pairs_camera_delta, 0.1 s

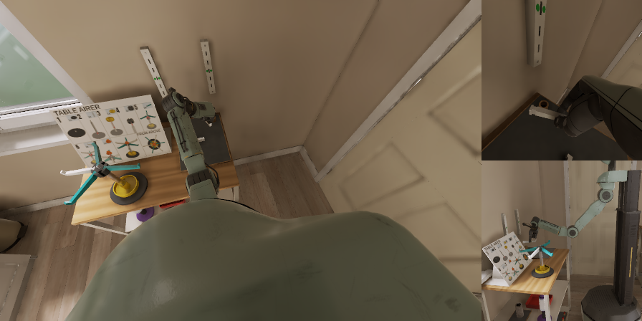R -192 -232 908, -15 23 96, 91 -35 23, 0, tips 19 43 148, 22 67 150, 8 53 77, -14 51 69. Base. Camera 772, 0 -52 -86

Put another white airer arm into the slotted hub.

position x=-33 y=+14 z=-33 rotation rx=-0.5 ry=-6.7 rz=-11.1 thumb thumb_x=+5 thumb_y=+37 thumb_z=-18 index index_x=+8 index_y=-38 index_z=-21 middle middle_x=+0 middle_y=+0 middle_z=-1 ring ring_x=+0 ring_y=+1 ring_z=-1 | base forward=+0 left=+0 turn_left=+0.0
